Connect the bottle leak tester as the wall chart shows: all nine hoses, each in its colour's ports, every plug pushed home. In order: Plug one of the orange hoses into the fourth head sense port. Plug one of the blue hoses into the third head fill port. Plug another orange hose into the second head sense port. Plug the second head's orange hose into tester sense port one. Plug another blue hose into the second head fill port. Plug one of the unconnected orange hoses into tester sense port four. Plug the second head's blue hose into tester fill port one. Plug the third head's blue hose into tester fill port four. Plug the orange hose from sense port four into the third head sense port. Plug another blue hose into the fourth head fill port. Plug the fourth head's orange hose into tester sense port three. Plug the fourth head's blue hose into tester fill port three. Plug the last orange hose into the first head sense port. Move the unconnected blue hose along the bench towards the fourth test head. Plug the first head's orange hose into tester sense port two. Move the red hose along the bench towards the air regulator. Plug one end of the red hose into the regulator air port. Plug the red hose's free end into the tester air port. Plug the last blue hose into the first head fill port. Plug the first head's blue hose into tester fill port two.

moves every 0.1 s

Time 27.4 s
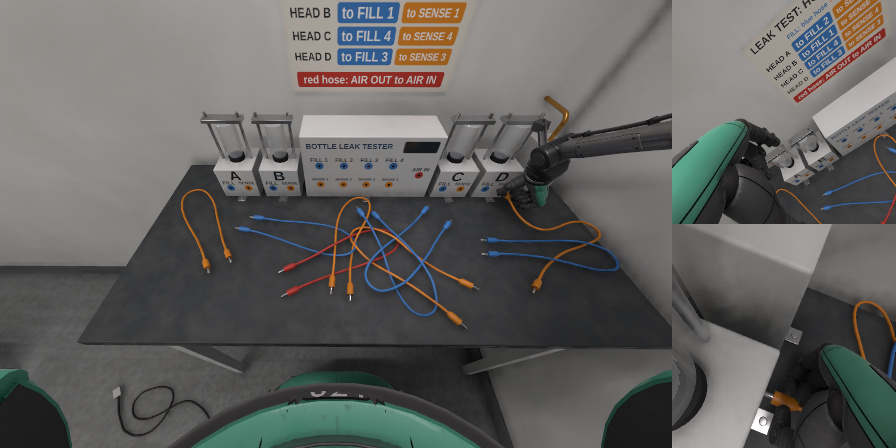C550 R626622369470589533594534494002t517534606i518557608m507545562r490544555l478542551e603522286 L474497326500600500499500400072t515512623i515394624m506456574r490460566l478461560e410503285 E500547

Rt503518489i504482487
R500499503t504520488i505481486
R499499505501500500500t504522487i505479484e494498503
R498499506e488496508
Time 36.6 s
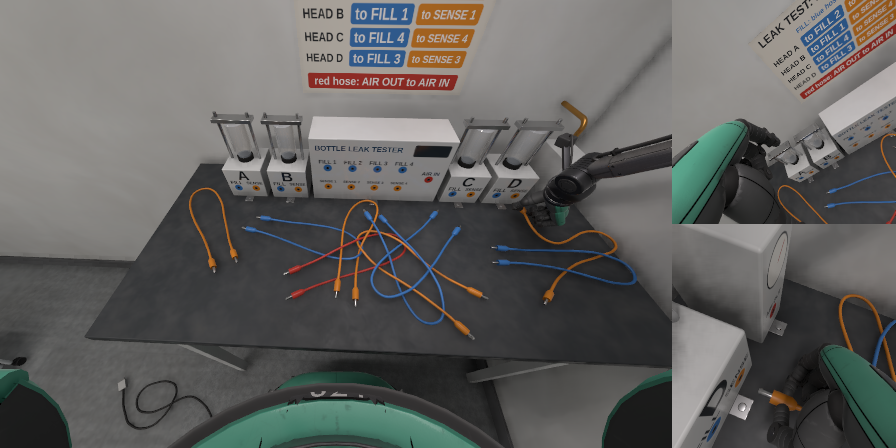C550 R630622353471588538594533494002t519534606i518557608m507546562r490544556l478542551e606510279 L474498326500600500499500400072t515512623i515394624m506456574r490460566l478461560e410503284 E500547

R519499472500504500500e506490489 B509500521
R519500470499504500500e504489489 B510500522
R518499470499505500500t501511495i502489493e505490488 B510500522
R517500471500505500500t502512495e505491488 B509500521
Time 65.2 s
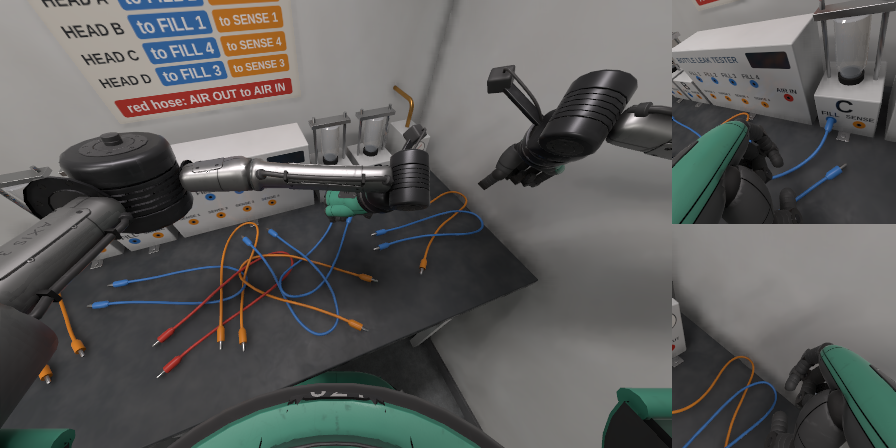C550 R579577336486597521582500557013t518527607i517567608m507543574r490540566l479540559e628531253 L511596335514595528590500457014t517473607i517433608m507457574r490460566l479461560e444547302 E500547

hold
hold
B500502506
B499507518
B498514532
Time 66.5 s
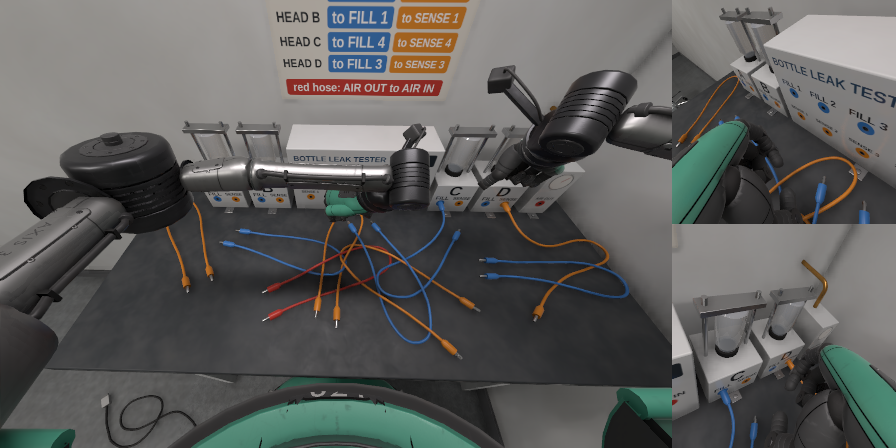C550 R579578336485597521582500557013t518527607i517567608m507543574r490540566l479540559e628531252 L511596335514595528590500457014t517473607i517433608m507457574r490460566l479461560e445547301 E500547

B497521551
B498516539
B499510524
B500504510
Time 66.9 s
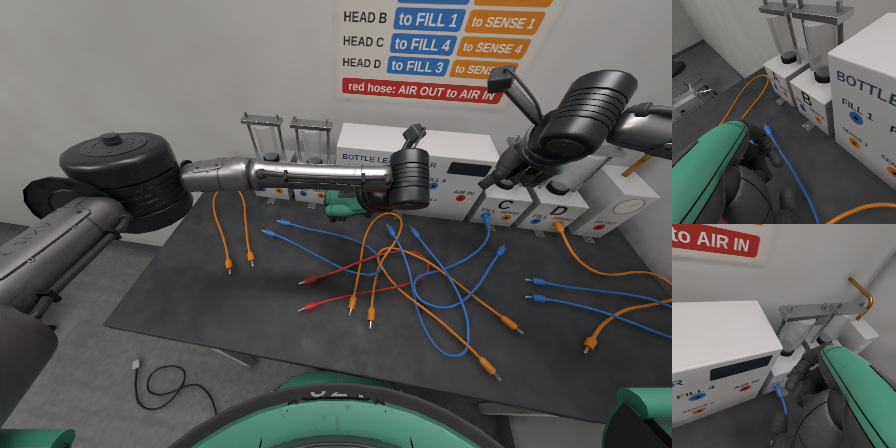C550 R579577336486597521582500557013t518527607i517567608m507543574r490540566l479540559e628531253 L511596335514595528590499457013t517473607i517433608m507457574r490460566l479461560e444548301 E500547

hold
hold
hold
hold
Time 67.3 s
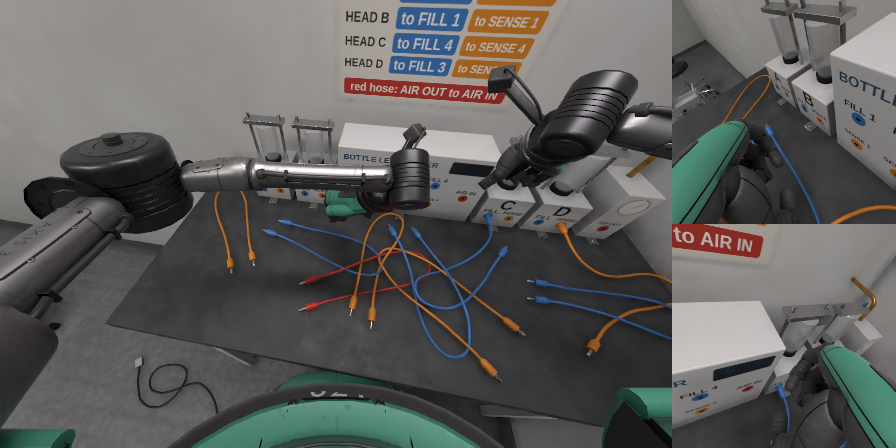C550 R579578336485597521582500557013t518527607i517567608m507543574r490540566l479540559e627531252 L511596335513595528590500457013t517473607i517433608m507457574r490460566l479461560e444548302 E500547

L497500500500501500500
L489501498500506500500
L478503496500513500500
L470504495501521499500
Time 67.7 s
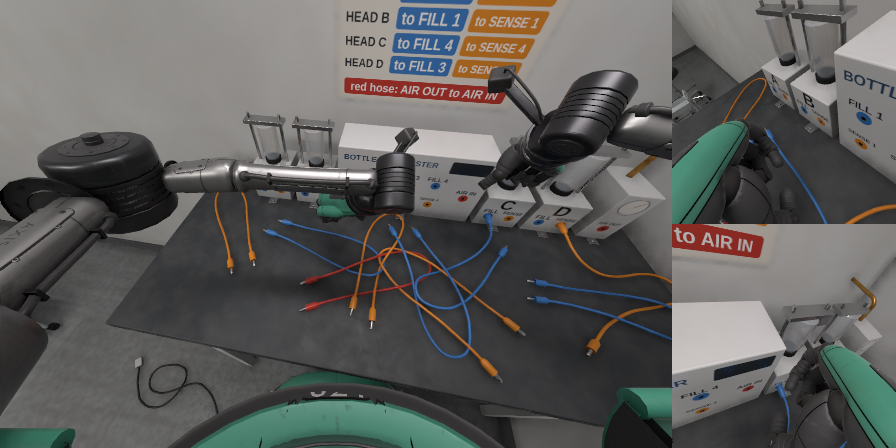C550 R579578336485597521582500557013t518527607i517567608m507543574r490540566l479540559e627531252 L506597334516595527586500449013t517473607i517433608m507457574r490460566l479461560e437547301 E500547

L467506495501526499500
L464508495500530499500e435488478
L464509494500533499500e431486468
L464509494500535499500e433489458
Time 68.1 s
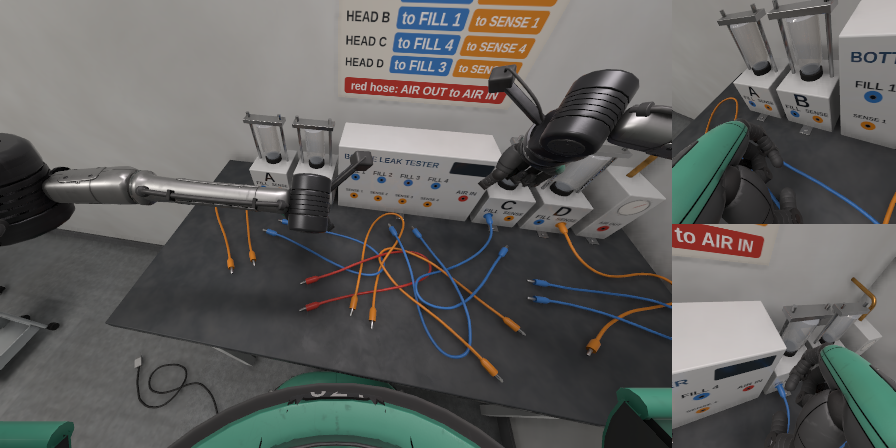C550 R579577336485597521582500557013t518527607i517567608m507543574r490540566l479540559e628531252 L494600333526595520561500421013t517473607i517433608m507457574r490460566l479461560e410542292 E500547

L465509494500536499500e438491450
L465510494500536499500e447493446
L466510495500535498500e456492446
L467510495500534498500e468492452
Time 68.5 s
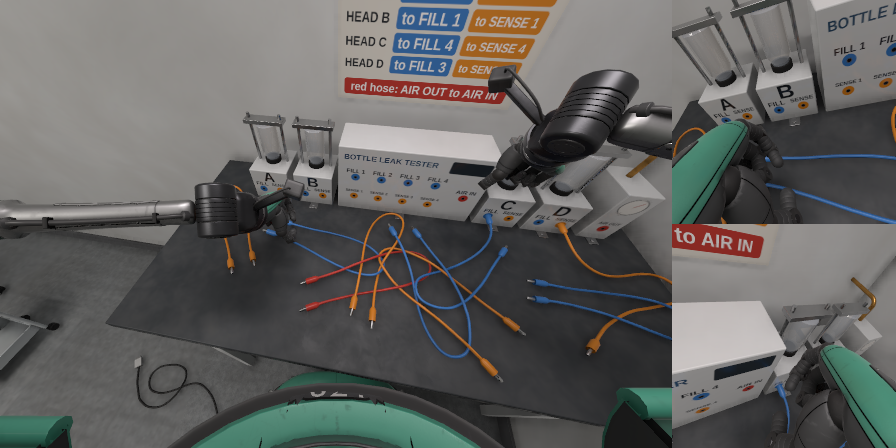C550 R579577336485597521582500557013t518527607i517567608m507543574r490540566l479540559e628531252 L478605329533594501506499400013t517473607i517433608m507457574r490460566l479461560e387539270 E500547

L468510496500534498500e478489462
L471509498500530498500
L474507499500525498500
L476507499500522499500
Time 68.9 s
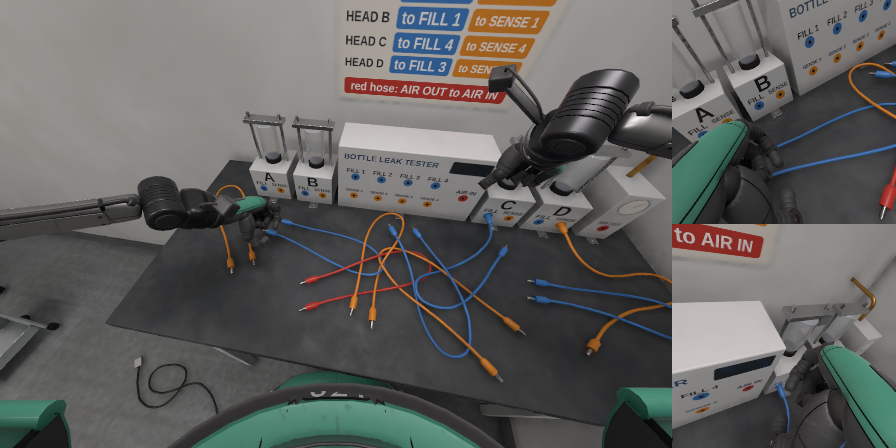C550 R579577336485597521582500557013t518527607i517567608m507543574r490540566l479540559e628531252 L465609327533594486463499407013t517473607i517433608m507457574r490460566l479461560e380535258 E500547

L476508499500523500500
L476508498500524500500
L476508497499524499500e500510499
L474509496499526499500
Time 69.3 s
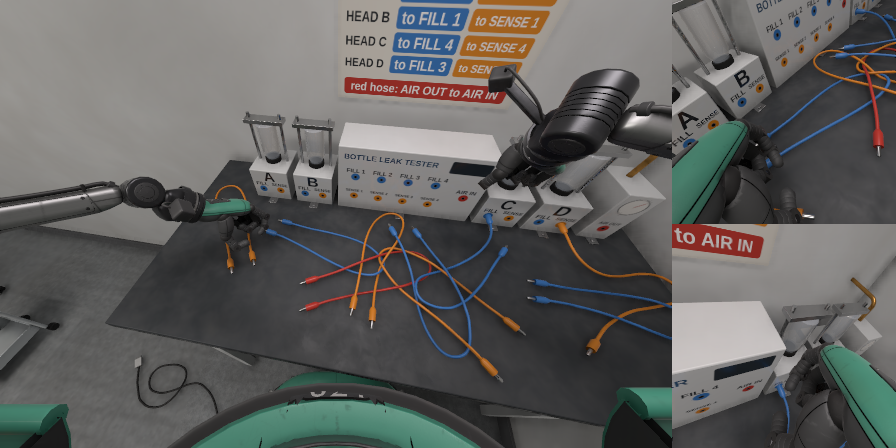C550 R579577336485597521582500557013t518527607i517567608m507543574r490540566l479540559e628531252 L455612325527593476434499425013t517473607i517433608m507457574r490460566l479461560e379537256 E500547

L471511495499528499500
L472511496500526499500
L473511496500522499500
L476510496500515500500
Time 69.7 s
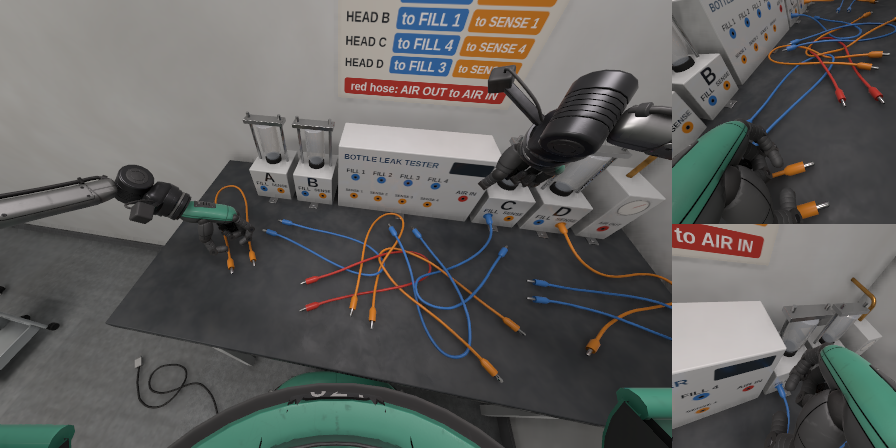C550 R579577336485597521582500557013t518527607i517567608m507543574r490540566l479540559e628531252 L442617323517593467411500454013t517473607i517433608m507457574r490460566l479461560e381541260 E500547

L478509496500508500500
L486506497
hold
hold
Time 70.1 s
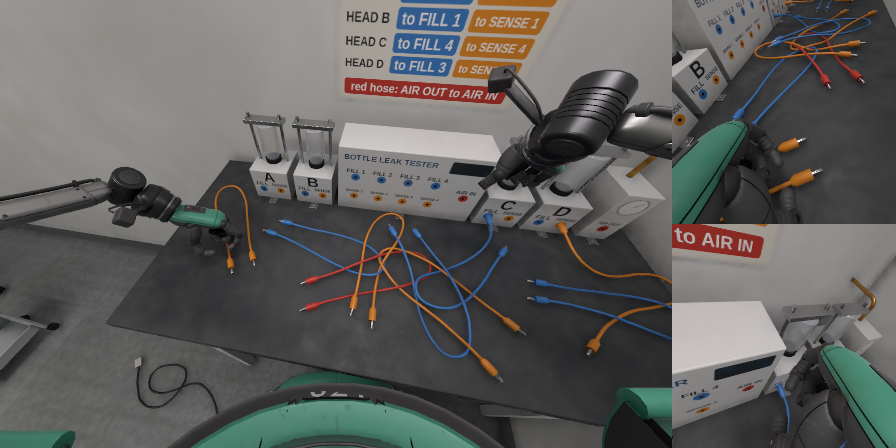C550 R579577336485597521582500557013t518527607i517567608m507543574r490540566l479540559e628531252 L436620322515593466408501460013t517473607i517433608m507457574r490460566l479461560e381542260 E500547

hold
L504504496
L507508492500500501500
L506511492
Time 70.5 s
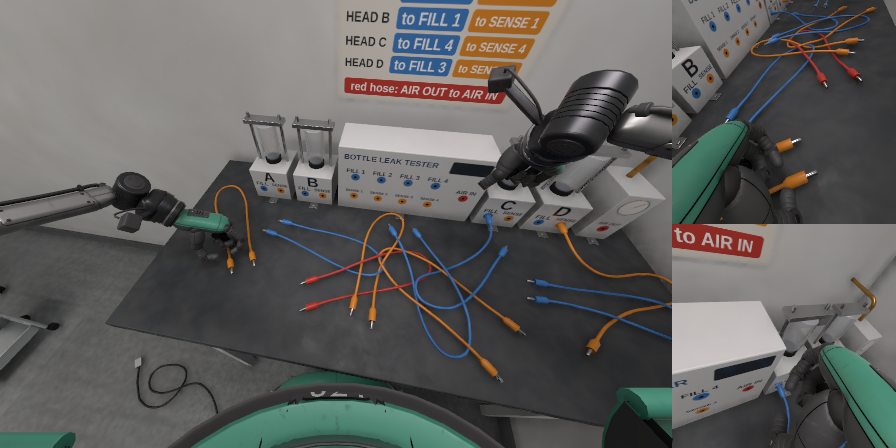C550 R579577336485597521582500557013t518527607i517567608m507543574r490540566l479540559e628531252 L438622320514593466408500460013t517473607i517433608m507457574r490460566l479461560e381542259 E500547

L505512495
L503512496
L502511498
L501509499
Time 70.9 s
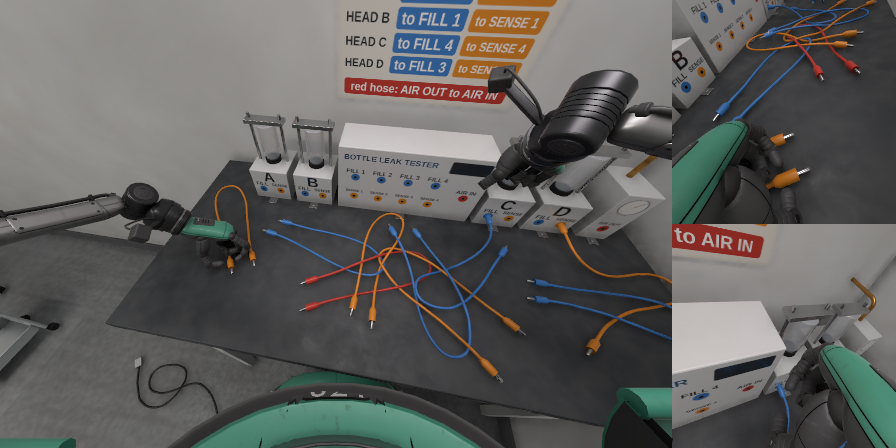C550 R579577336485597521582500557013t518527607i517567608m507543574r490540566l479540559e628531252 L439627319514593466408499460013t517473607i517433608m507457574r490460566l479461560e382544260 E500547

L501508499
hold
hold
Lt501496500i501505500
hold
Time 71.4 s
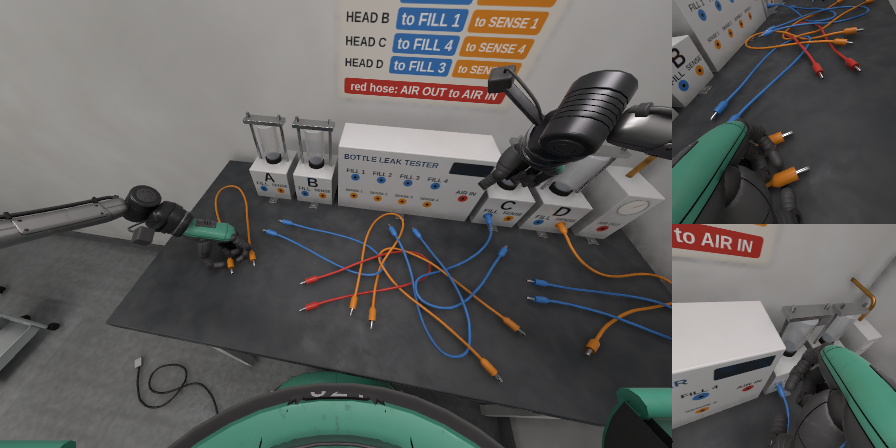C550 R579577336485597521582500557013t518527607i517567608m507543574r490540566l479540559e628531252 L439628319514593466408500460012t517472606i517434608m507457574r490460566l479461560e382545260 E500547

Lt500496500i500505500
L500502499i500505500
Lt499498500i500505500
L499502499499500500500t500498500i501505500
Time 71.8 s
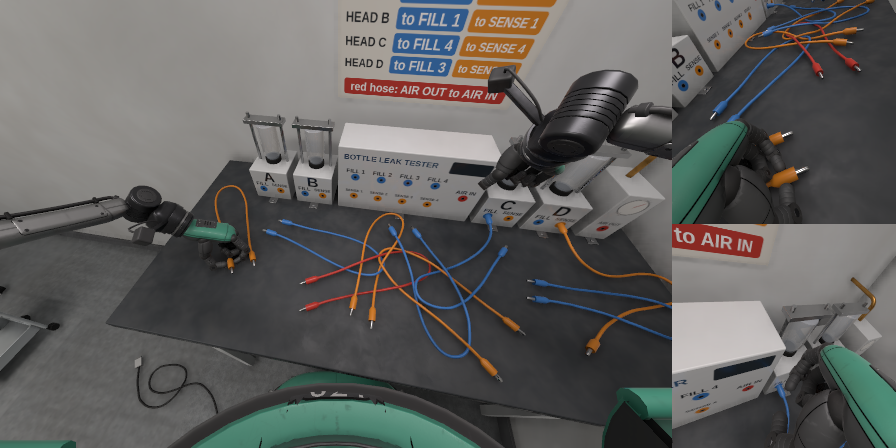C550 R579577336485597521582500557013t518527607i517567608m507543574r490540566l479540559e628531253 L439628319514593466408500460005t518468606i518441607m507457574r490460566l479461560e382545261 E500547

Lt500499500i500500501
Lt500493496i501507496m500500499r500500499l500500499
Lt501484491i503514490m500500497r500500497l501500497
Lt503478487i505520486
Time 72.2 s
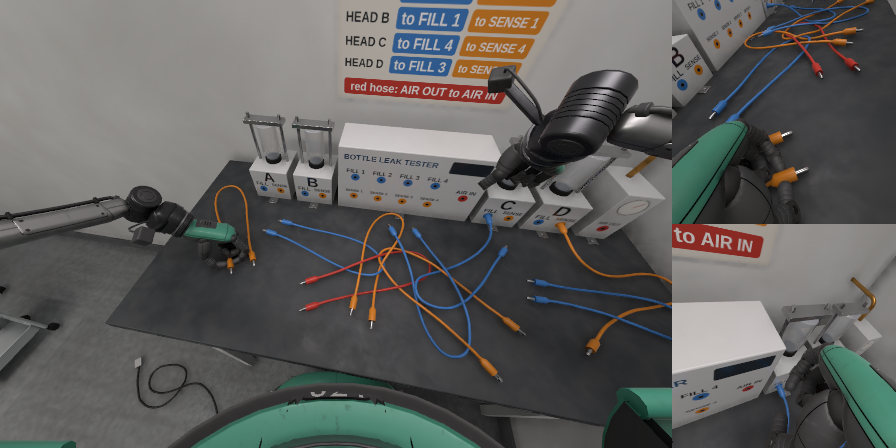C550 R579577336485597521582500557013t518527607i517567608m507543574r490540566l479540559e628531252 L439628318514593465408499460002t518466605i519443606m507456573r490460565l479461558e382545261 E500547

Lm500500497r500500497l501499497
Lt503479488i505521487m500500497r500500497
Lm500500497r500500497l500500498
Lm500500497r500500497l500500498
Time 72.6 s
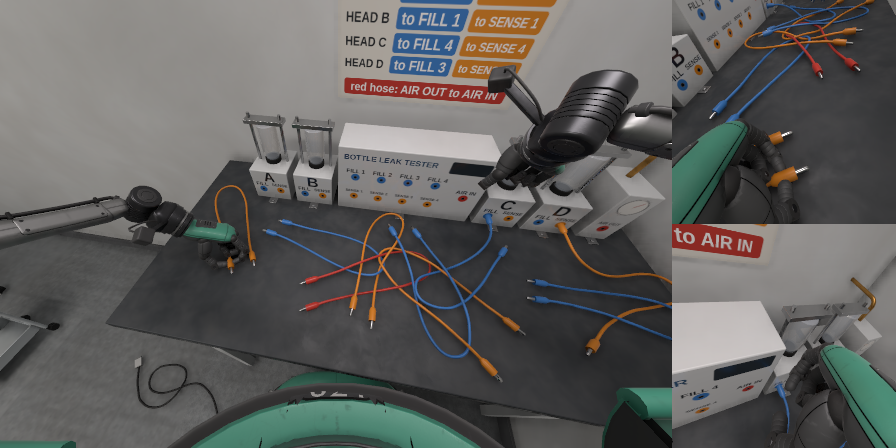C550 R579577336485597521582500557013t518527607i517567608m507543574r490540566l479540559e628531252 L439628319514593465408500460000t518465605i519443607m507456569r490460561l479460555e382545261 E500547

hold
L501497500m500500497r500499497l500499498
L503489501
L508483504500497501500t502480488i504519487m500500497l500499498e498491498
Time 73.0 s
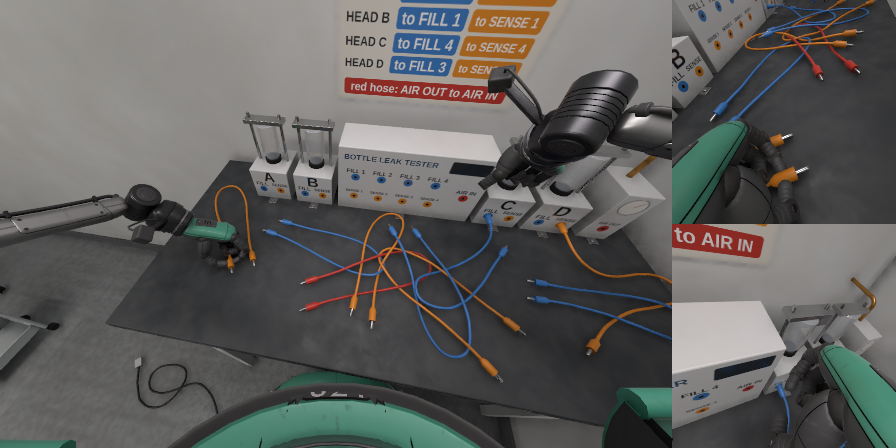C550 R579577336485597521582500557013t518527607i517567608m507543574r490540566l479540559e628531252 L440626319514593465408499460000t518465606i519444607m507456565r490459558l479459553e382544260 E500547

L513484506500491501500t502484491i504516490m500500497r499499498l500499498e498491498
L517488508499484502500t501489494i502512493
L519492508498477503500t501491495i502510494m500499498l500499499
L520494509498472503500m500498499r500498499
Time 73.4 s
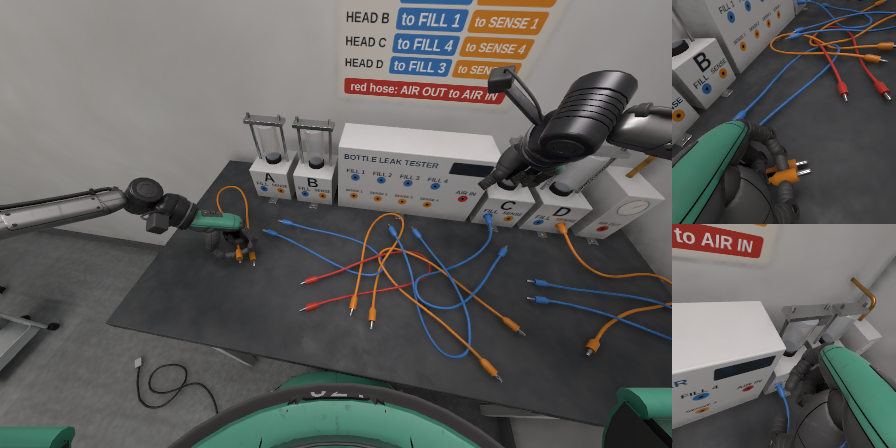C550 R579578336485597521582500557013t518527607i517567608m507543574r490540566l479540559e628531252 L447621322519593467419496441001t517466606i522443608m507456562r490458556l478458551e381541259 E500547

L521497509498469503500t502489494i499511493
L521497509497469503500t502487493i503513492m500500501r500499500
L520498507497471502500t502485491i503515490
L519498507497472502500t502482489i504518488
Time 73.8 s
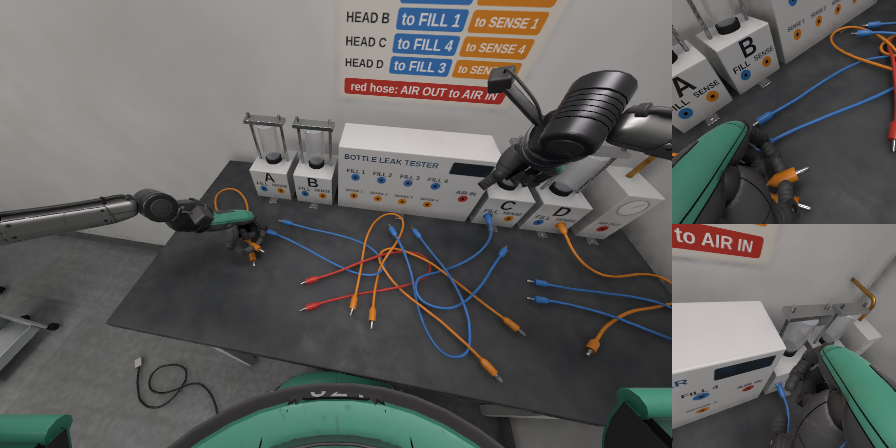C550 R579578336485597521582500557013t518527607i517567608m507543574r490540566l479540559e628531252 L455620326527593473448490415002t518466606i518443608m507455562r490457555l478458550e381539259 E500547

L518499507496471501500t503480487i505520486e504504508
L517500508496470501500t503478486i505521485e505510509
L518500508496469501500
L519499509497468501500
